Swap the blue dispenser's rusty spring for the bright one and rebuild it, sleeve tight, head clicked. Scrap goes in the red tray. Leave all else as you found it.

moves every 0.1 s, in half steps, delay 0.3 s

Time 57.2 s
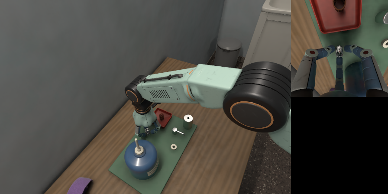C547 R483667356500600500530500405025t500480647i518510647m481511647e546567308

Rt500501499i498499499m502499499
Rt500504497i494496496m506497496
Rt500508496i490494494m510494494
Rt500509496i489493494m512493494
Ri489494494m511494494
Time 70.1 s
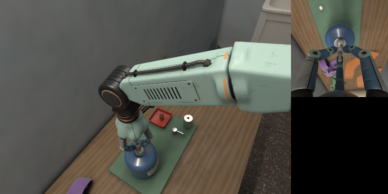C547 R478630323500600500530500405018t500485647i516509647m485510646e554543287

Rt500496500i504502500m496502500
Rt500491499i506503499m494504499
Ri504502500m495503500
Rt500496500i502501500m498501500
hold
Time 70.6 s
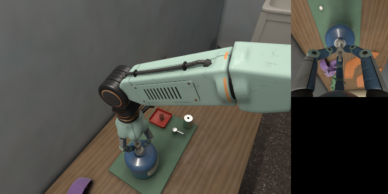C547 R478630323500600500530500405025t500481647i518511647m482511647e554543287

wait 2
R500478500t500497500i502501500m498501500
R500458500t500494500i505503500m495503500
R503446500
R507446505t500495500i505503500m495502500
R519458518
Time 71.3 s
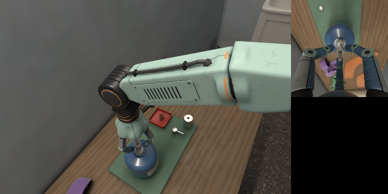C547 R478629323500600500530500405034t500475647i522513647m479513646e554542287

R535474531t500498500m498501500
R556490547
R573502562t500499500i501500500m499501500
R581508569
R581514569t500499500i501501500m499501500
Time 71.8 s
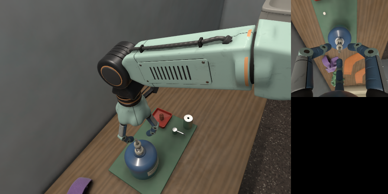C547 R483617326500600500530500405048t500468647i528516647m473516646e559538287

R581520569t500499500
R581526569t500499500i501501500m499501500
R579536567t500499500m499500500
R576548562t500499500i501500500m499500500
R565562556t500499500
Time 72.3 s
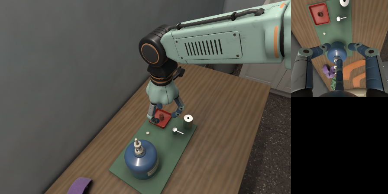C547 R504620344499600500530500405050t500467647i529517647m471517646e569533291

R556576547i501500500
R543590535
R529592523
R513574513
R507556505
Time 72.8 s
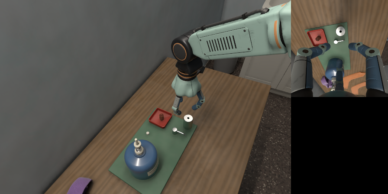C547 R523634359499600499530499405053t500465647i530517647m470517647e572534299

R501530502
hold
R500500500
hold
R500502500
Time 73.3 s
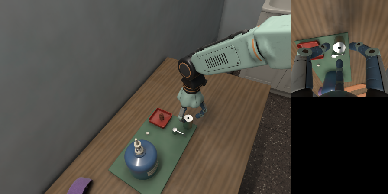C547 R527652363500600499530499405053t500465647i530517647m470517647e569540305

R500510500
R500522500t500501500i498499500m501499500
R501530502i499500500m501500500
R500534500
R500530500
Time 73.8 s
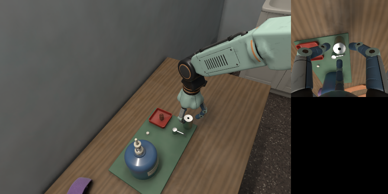C547 R527654363500600500530500405053t500465647i530517647m470517647e569540305

R500522500
R500512500
hold
hold
Rt500505500i495497500m504497500
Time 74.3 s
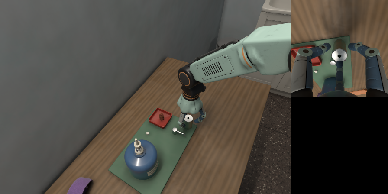C547 R527661363500600500530500405051t500466647i529517647m471517647e567543308

hold
Rt500505500m504497500
Rt500505500i495497500m504498500
Rt500505500i495497500m504498500
Rt500505500i495497500m504498500
Rt500500499i500500499m504498500
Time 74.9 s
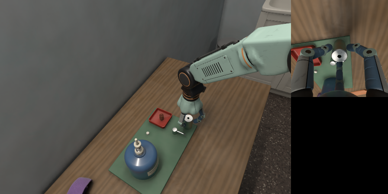C547 R527661363500600500530500405041t500472647i524514647m475514647e567544308

Rt500513495i484490492m515491493
Rt500525487i469482480m529483481
Rt500528486i467481478m531482479
Rt500524488i471483482m528485483
hold
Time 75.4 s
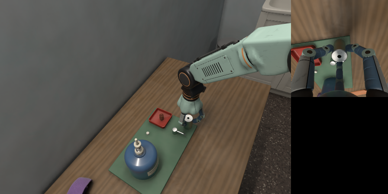C547 R527661363500600500530500405033t500475646i521512646m479512646e567544308

Ri472482482m528485483
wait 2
R500478500
R499454498
R496428495
R491406492
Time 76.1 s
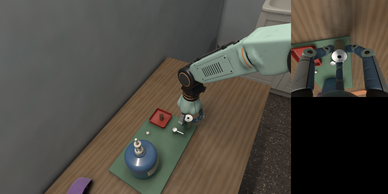C547 R527661363500600500530500405032t500476646i520513646m479512646e567544308

R481398482t500526486i469480478m531483479
R472402474t500529484i465478474m535481475
R460408466t500532481i463476470m537480471
R448412457
R439428449t500531482
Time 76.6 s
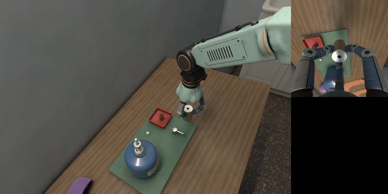C547 R525641361500600500530500405032t500476646i520512646m479512646e572536300

R431436443
R427452438
R423460433
R419470431
R419478431
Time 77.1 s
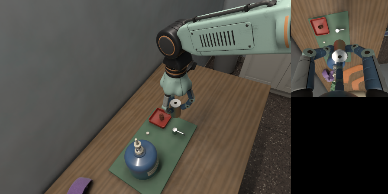C547 R510619349500600500530500405031t500476646i521512646m480512645e571532292

R419486431
R425490435
R439494446
R456498461
R477500480
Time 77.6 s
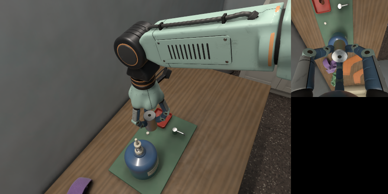C547 R489611331500600500530500405031t500476646i521512646m480512645e563535287

hold
hold
hold
R500514500
R499532498
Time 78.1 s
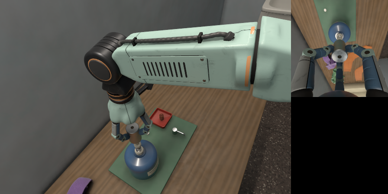C547 R478611322500600500530500405031t500476646i521512646m480512645e557540285

R499546498
R498550501
R500550500
R500544500
R500530500t500528485i465478474m534481476
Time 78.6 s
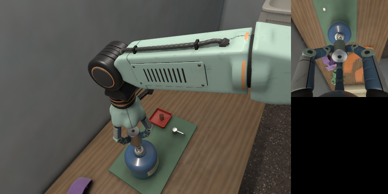C547 R478616322500600500530500405031t500476646i521512646m480512645e556540286

R500524500t500523489i471481481m528484482
R500522500t500522489i472481482m527485483
R500524500
R500522500t500523489
R500518500
